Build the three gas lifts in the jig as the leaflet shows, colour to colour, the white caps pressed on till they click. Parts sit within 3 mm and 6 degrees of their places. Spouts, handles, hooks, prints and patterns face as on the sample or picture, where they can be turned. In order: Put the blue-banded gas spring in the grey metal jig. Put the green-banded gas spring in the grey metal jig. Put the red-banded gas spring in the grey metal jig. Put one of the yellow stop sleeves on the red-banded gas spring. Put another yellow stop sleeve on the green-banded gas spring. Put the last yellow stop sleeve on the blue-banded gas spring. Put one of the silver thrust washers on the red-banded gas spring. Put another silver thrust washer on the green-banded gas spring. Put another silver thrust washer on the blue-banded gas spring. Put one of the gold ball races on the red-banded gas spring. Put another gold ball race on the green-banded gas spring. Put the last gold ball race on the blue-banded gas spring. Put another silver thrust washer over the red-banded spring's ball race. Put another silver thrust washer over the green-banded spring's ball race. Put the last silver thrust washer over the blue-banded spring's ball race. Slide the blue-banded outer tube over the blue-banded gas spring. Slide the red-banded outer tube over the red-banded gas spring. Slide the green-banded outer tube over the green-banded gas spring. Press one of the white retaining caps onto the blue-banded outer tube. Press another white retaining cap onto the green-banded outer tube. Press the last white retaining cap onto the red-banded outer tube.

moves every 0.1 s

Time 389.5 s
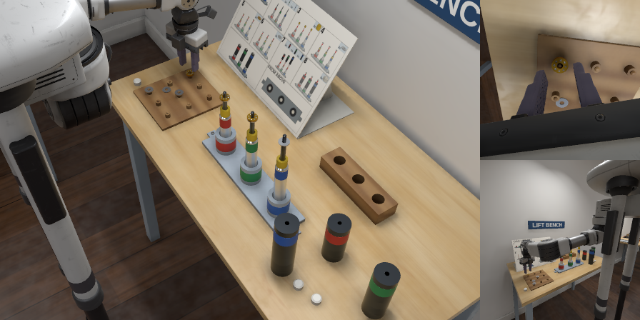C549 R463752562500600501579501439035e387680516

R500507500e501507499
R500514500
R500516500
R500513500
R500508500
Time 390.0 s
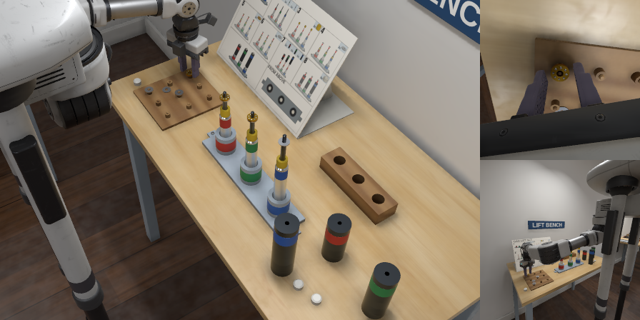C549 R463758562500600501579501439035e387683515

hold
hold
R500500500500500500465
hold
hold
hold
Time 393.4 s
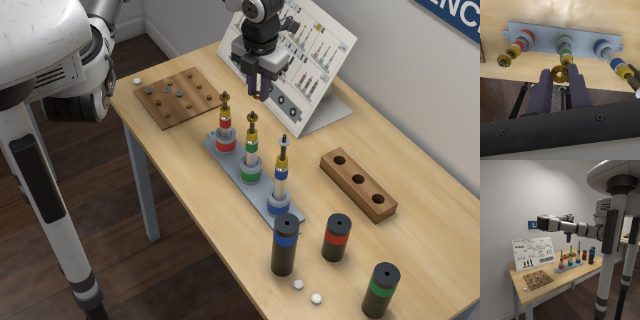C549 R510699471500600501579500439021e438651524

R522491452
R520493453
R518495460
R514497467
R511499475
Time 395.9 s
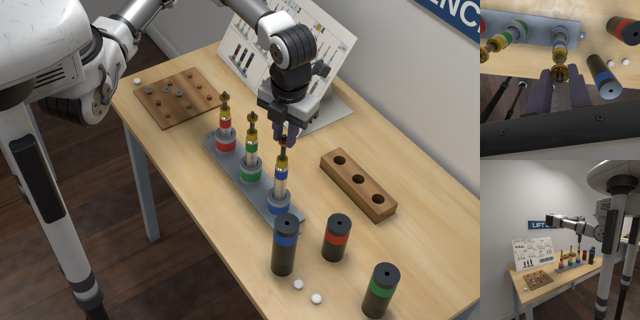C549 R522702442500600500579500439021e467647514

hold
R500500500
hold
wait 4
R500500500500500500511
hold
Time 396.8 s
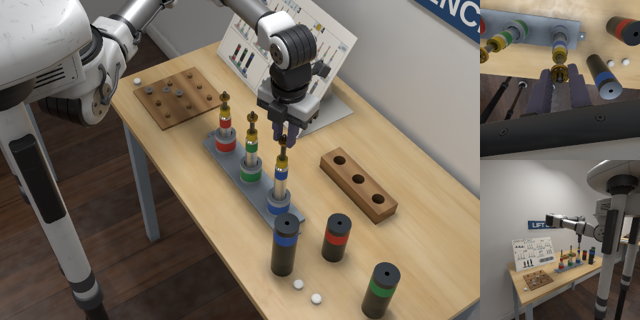C549 R522702442500600500579500439021e467647514

hold
hold
hold
hold
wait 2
R500490501
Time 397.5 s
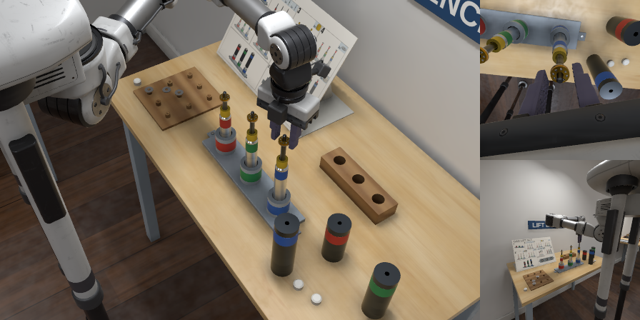C549 R522702442500600500579500439032e467647514

R499481503
R498480513
R496486524
R494496534
R493505541
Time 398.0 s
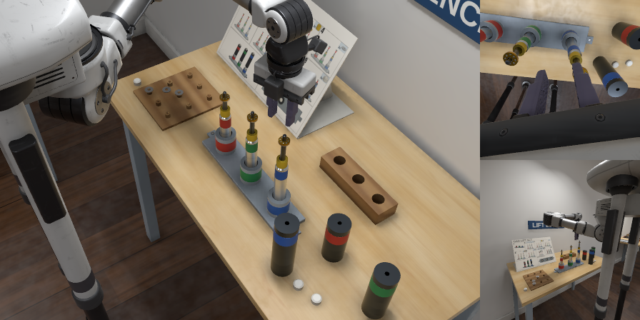C549 R520696453500600500579500439032e459645518

R491512546
R489517549
R487521549
R485523548
R482525546
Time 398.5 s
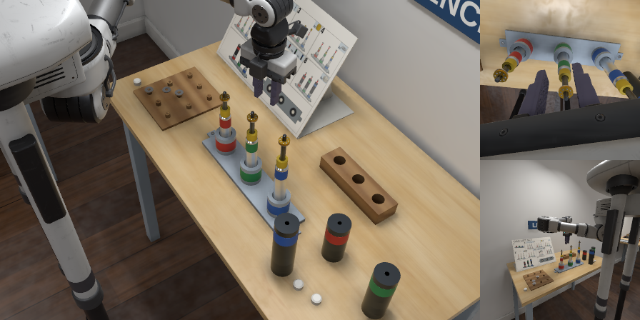C549 R513706479500600500579500439032e438654525

R479526544
R476527542
R474528541
R471528539
R469527537
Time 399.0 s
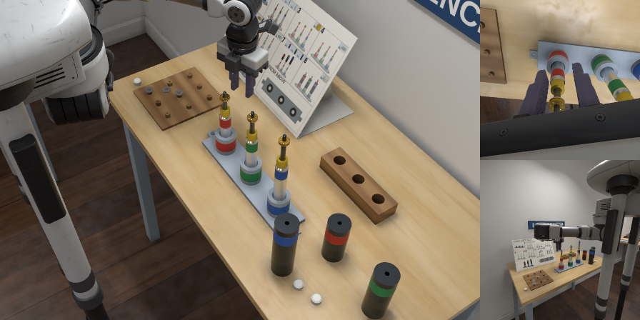C549 R499720500500600500579500439032e414662525

R467527536
R466527535e458516489
R465527535
R466527534
R466528534
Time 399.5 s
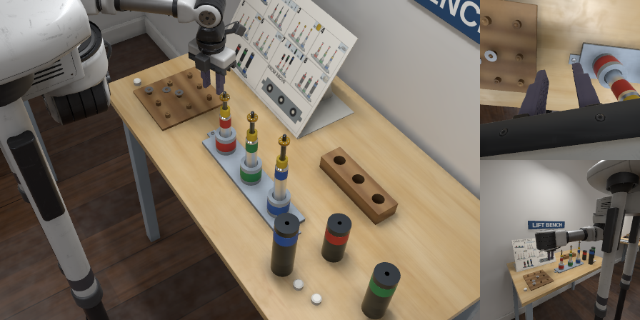C549 R481735518500600500579500439032e392669519

R466527535
R465527535e471511485
R466526534e475511486
R467525532e479509487
R470523530e482507488
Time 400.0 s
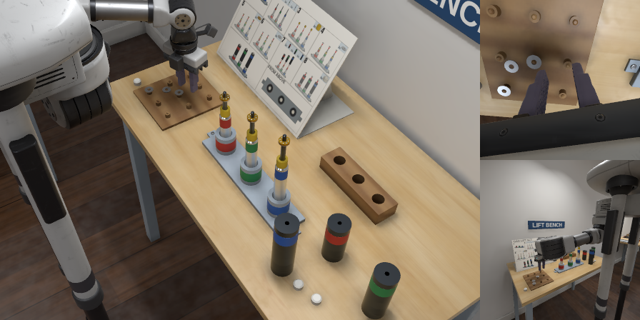C549 R463748536500600500579500439032e378674512

R476519524
R484513516
R492506508
hold
hold
hold
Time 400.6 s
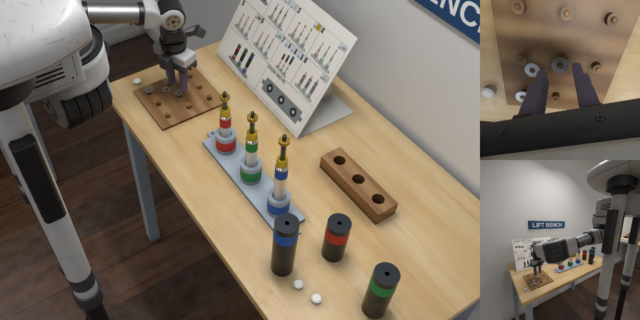C549 R457753542500600501579500439032e374676509

R501506500
R501513500
R500515500
R500512500
R500506500
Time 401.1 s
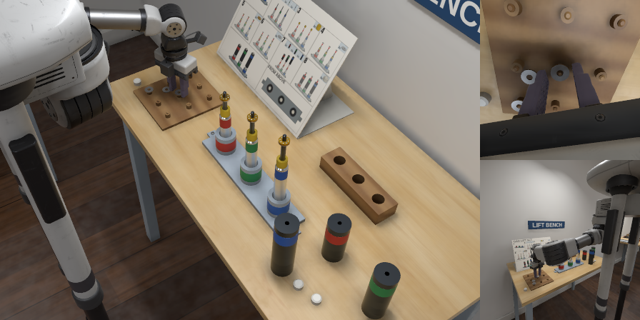C549 R457759542500600501579501439032e375679509

R500502500
hold
R500500500500500500468
hold
hold
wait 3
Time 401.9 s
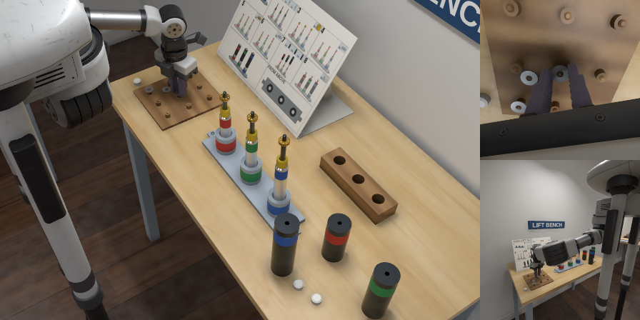C549 R457759542500600501579501439022e375679509

hold
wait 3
R500491500
R502481498
R507470490e500488502
R513465482e501486503
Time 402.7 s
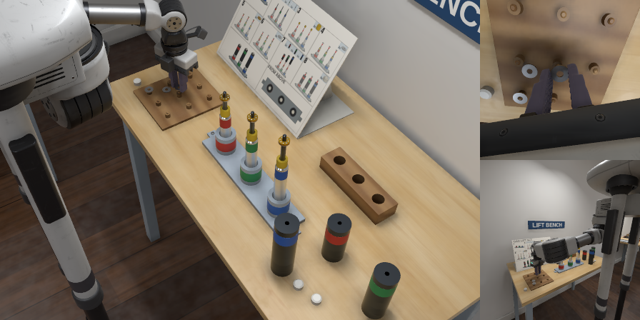C549 R458752540500600501579501439021e375676510

R518463475e507485506
R521464470e511485508
R523465467e512486509
R524466467e515486510
R525466467e520485512
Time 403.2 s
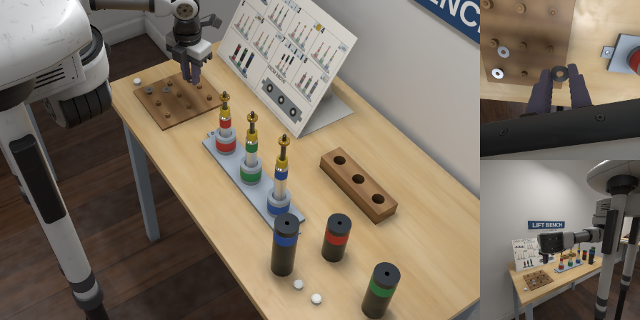C549 R469733525500600501579501439021e380668514

R525467466e522484513
R524468465
R524467466
R524471466
R524474466
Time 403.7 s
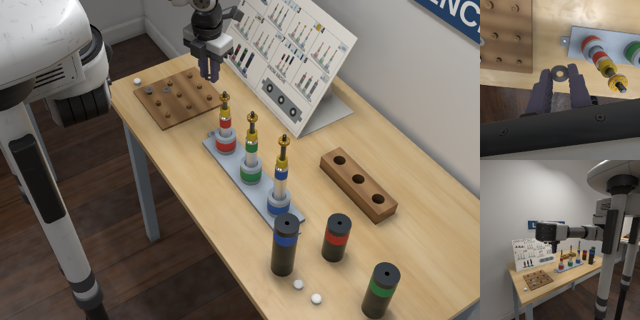C549 R481717509500600501579501439021e393659520

R521483469
R517491472
R513497478
R510500483
R506501490
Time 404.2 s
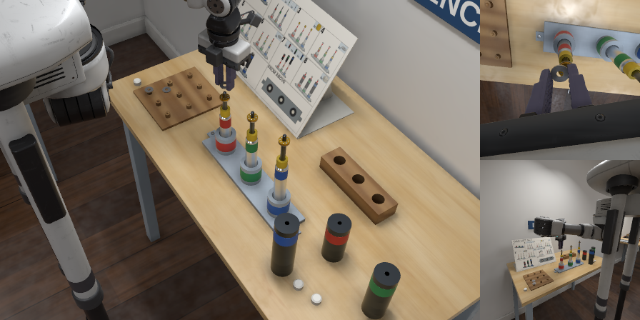C549 R491711494500600501579500439021e406655523

hold
hold
hold
R499500499
R498501497
R498503497
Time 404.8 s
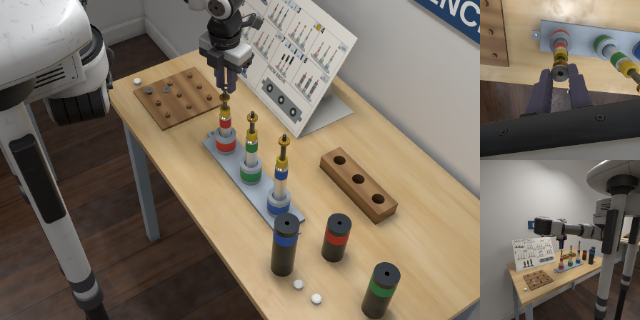C549 R492711492500600501579500439021e407655524

R498504497
R498504498
R499505499
R500506500
R500506500
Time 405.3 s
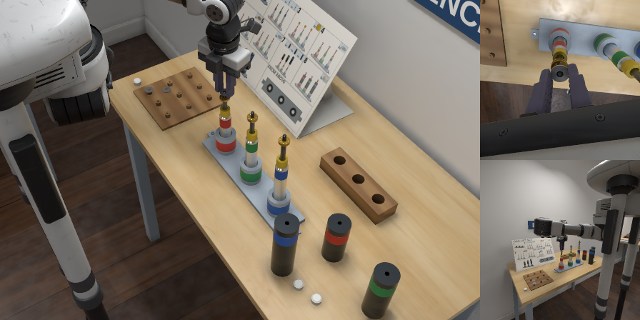C549 R491713491500600501579500439021e406656524

R500505500
R500505500
R500505500
R500506500
R500505500
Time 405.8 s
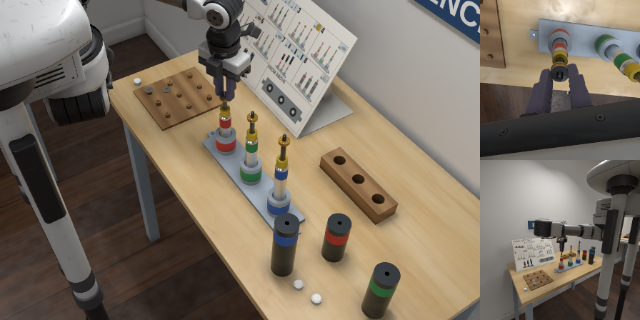C549 R491716491500600501579500439021e406657524

hold
R500500500
hold
hold
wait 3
R500500500500500500511
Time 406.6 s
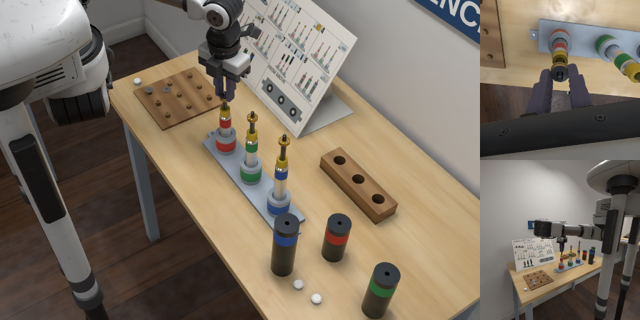C549 R491716491500600501579500439021e406657524

hold
hold
hold
hold
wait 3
R499490501
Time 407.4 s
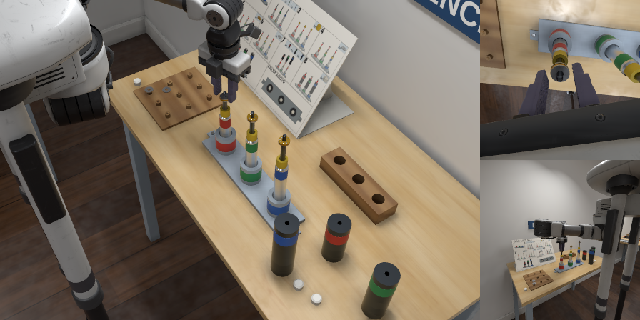C549 R491716491500600500579500439032e406657524

R496482503
R488482511
R480490519
R474500525
R471509527
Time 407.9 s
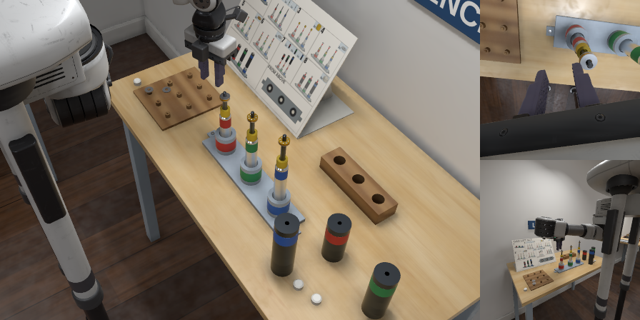C549 R482711500500600500579500439032e396655521

R469519530
R468525532
R467529533
R467531533
R468532532
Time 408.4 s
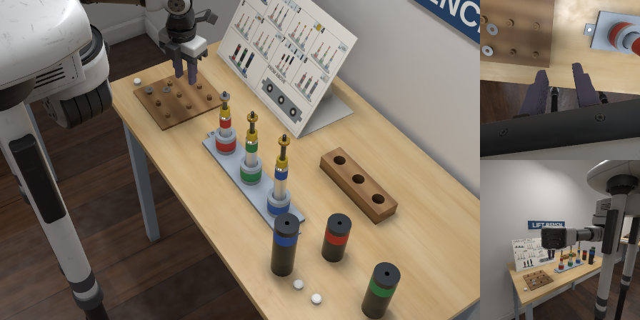C549 R464725516500600500579500439032e376663511

R468531532
R468531532e478515482
R468531532e481516483
R469531532
R469531532
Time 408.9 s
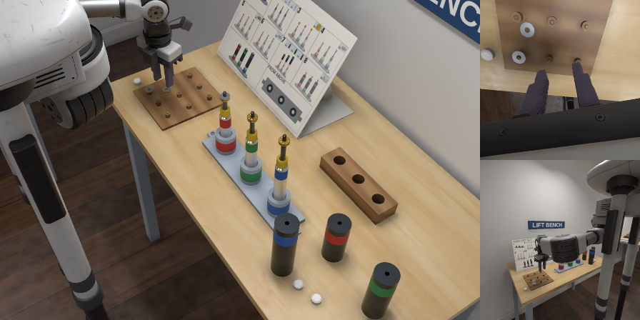C549 R449740531500600500579500439032e364671502

R470530531
R472527528
R479521522
R485514515
R493507508
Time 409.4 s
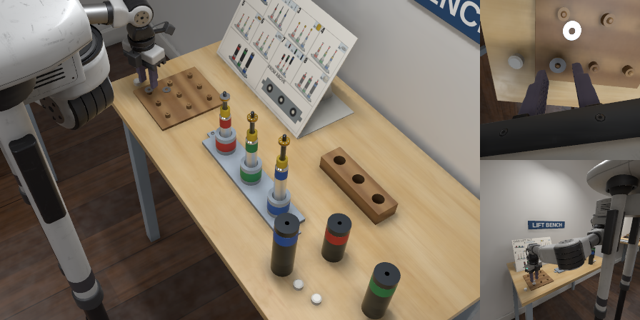C549 R436753545500600500579500439032e361675498

hold
hold
hold
hold
R500506499e501508499
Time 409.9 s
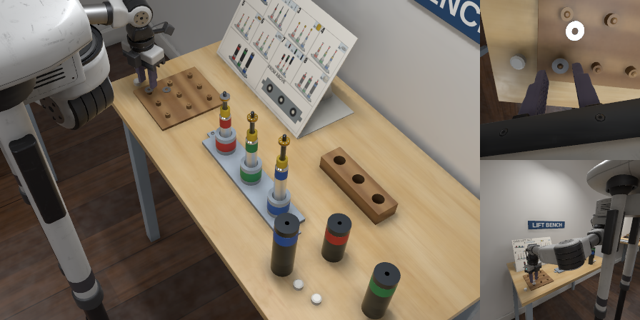C549 R436753545500600501579501439032e361675498

R500513499e501510499
R500515500e502509500
R500511501
R500506500
R500503500
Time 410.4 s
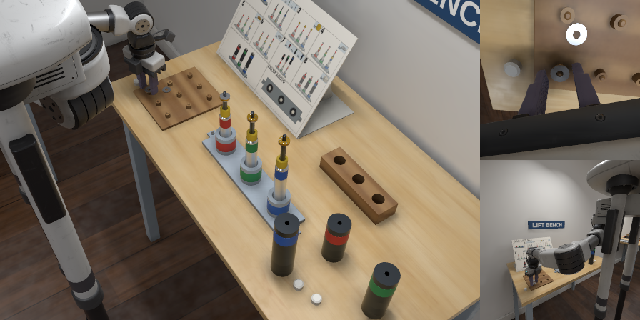C549 R436759545500600500579500439032e362679498

hold
R500500500500500500468
hold
hold
hold
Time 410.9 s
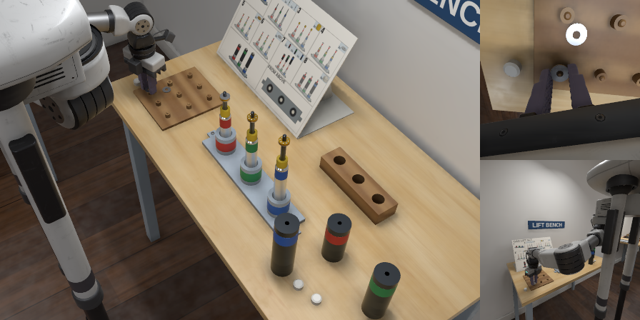C549 R436759545500600500579500439021e362679498

hold
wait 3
R501490499
R503479496
R510471485
R518468474
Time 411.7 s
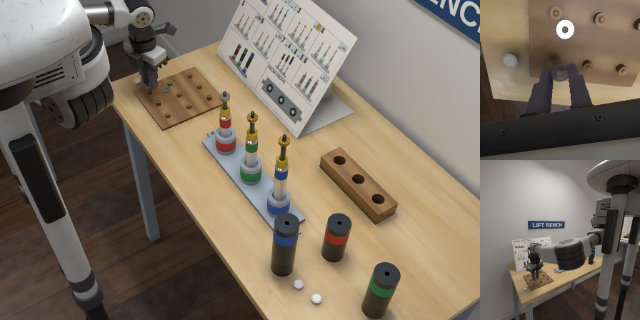C549 R438752542500600501579501439021e361675498

R524468465e504488505
R528470461e506492507
R529473459e510493510
R529474458e514492513
R529474458
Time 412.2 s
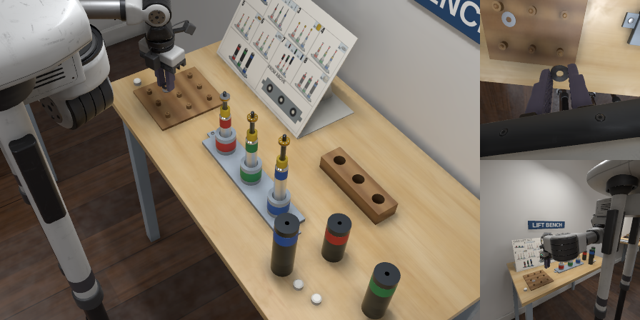C549 R454735520500600501579501439021e364669502

R529474458
R529474458
R530475458
R530475459e535492524
R530475459
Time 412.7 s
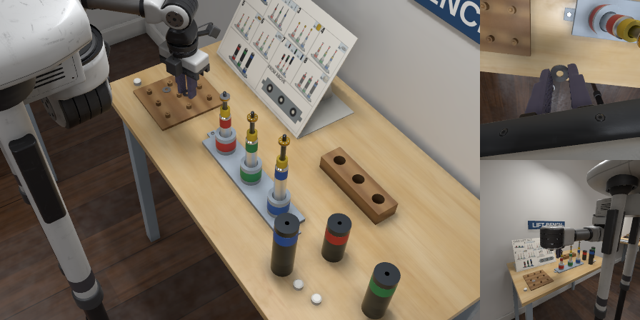C549 R469721498500600501579501439021e378663513

R531475460
R534475462
R537475465
R540476469
R542478471
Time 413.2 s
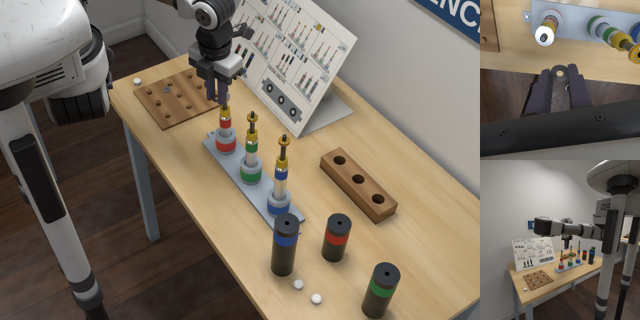C549 R489708480500600501579501439021e407655524

R542482473
R537488477
R531494481
R524498485
R519500489
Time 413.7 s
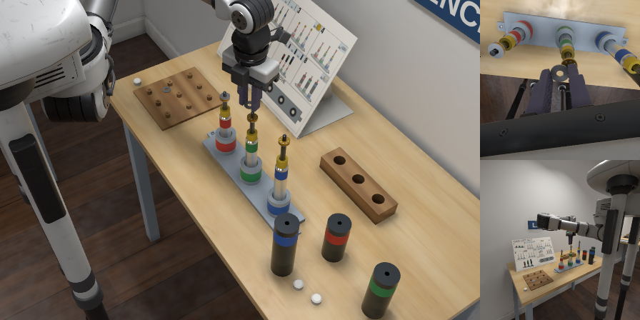C549 R505703470500600500579500439021e433649525

R511500494
hold
R500500500
hold
hold
R498501499
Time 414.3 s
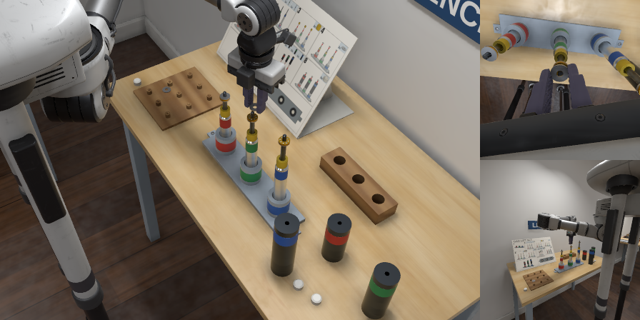C549 R507704468500600500579500439021e436649524

R497502497
R497503496
R498503497
R499504498
R499505499
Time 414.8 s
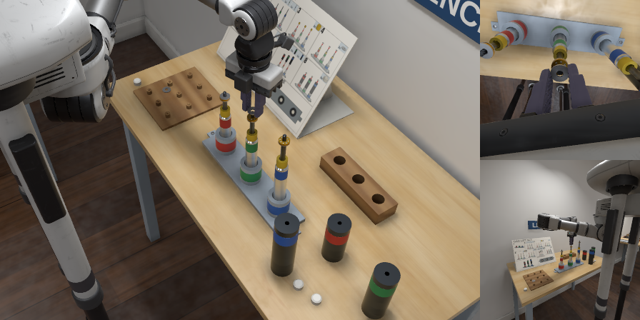C549 R506705467500600500579500439021e436649524

R500506500
R500506500
R500506500
R500506500
R500505500
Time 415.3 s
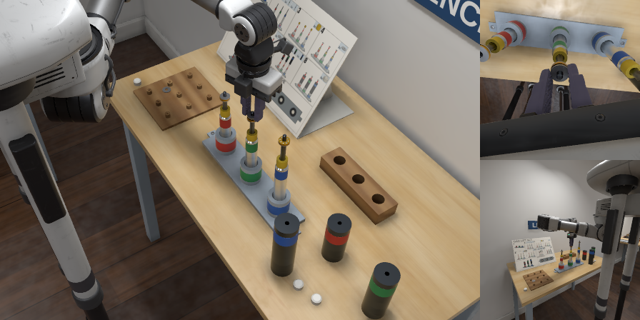C549 R506708467500600500579500439021e437651525

R500505500
hold
R500500500
hold
hold
hold
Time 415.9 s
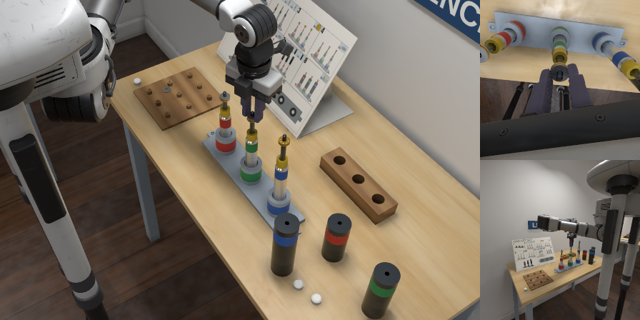C549 R506709467500600500579500439021e437651525

hold
hold
R500500500500500500511
hold
hold
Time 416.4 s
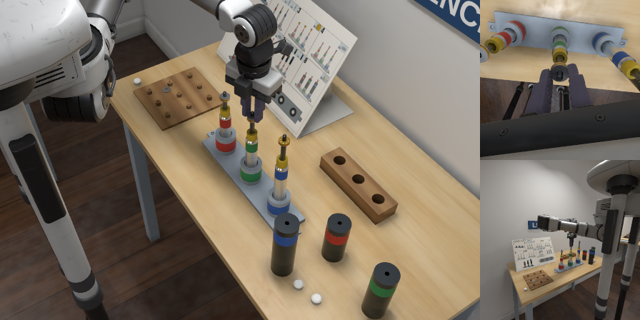C549 R506709467500600500579500439021e437651525

hold
hold
hold
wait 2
R499490501
R497481504
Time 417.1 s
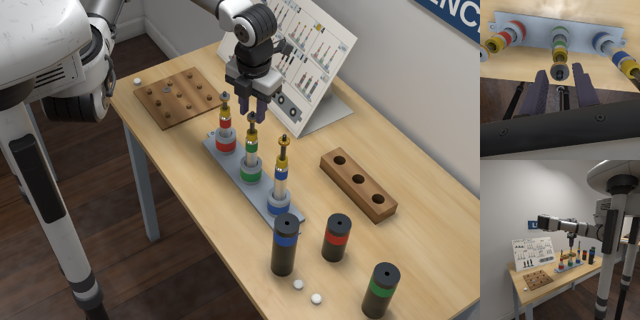C549 R506708467500600500579500439032e436651525

R490481513500499500500
R482489522
R476497530
R472503535500499501500
R469506539
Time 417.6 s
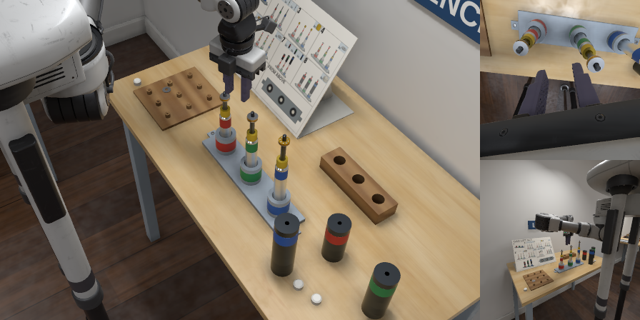C549 R498702477500600500580500440032e419651525

R467509542500499500500
R466512544500499500500
R467515543500498500500
R470521542
R472527540
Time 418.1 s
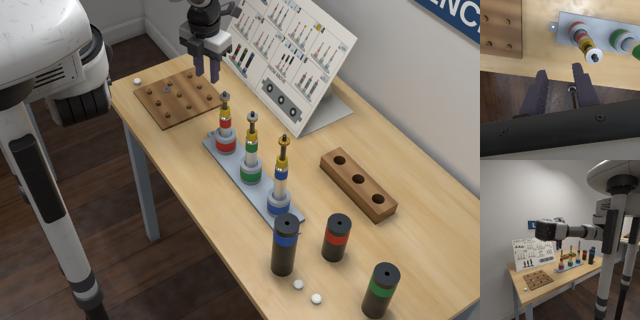C549 R479710501500600500582500442032e391659519

R474532539501499501500
R475534538501498500500
R476534537
R476534537500499500500
R476535537
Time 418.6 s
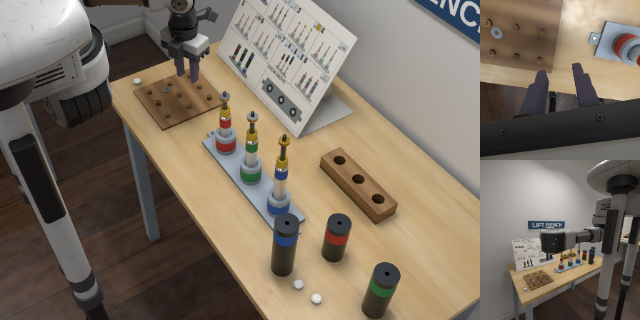C549 R466727521500600500583500444032e376668511

R476535537500498500500e485517488
R476535537501498500500e488518489
R477535537
R478534535501499500500
R479531533
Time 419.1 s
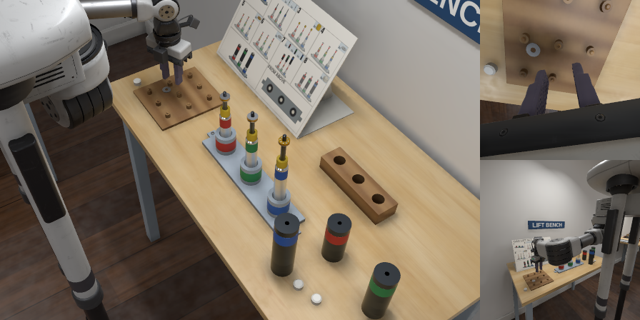C549 R453746540500600500584500445032e370676506

R483524525500499500500
R489516517
R495507509
hold
R500500500
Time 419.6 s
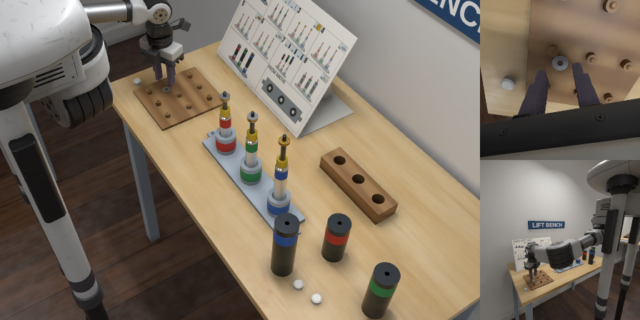C549 R448753548500600500584500446032e370679505

hold
R500501500
R500506500
R500512499
R500515499
R501515500e502511499
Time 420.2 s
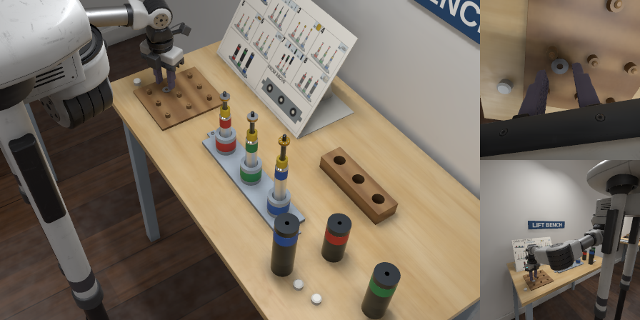C549 R447758548500600500584500446032e370681505

R501513500
R500510500
R500506500
hold
R500501500500500500468
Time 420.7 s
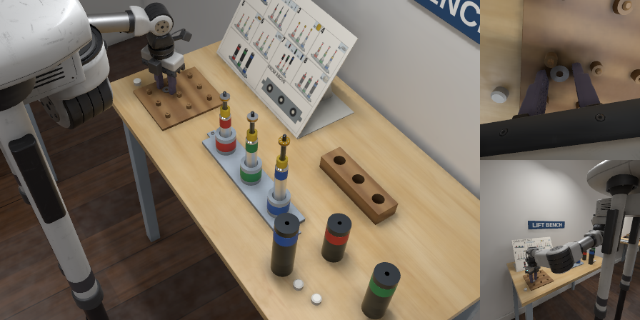C549 R448762548500600500584500446032e371683505

hold
hold
hold
hold
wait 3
R500491500
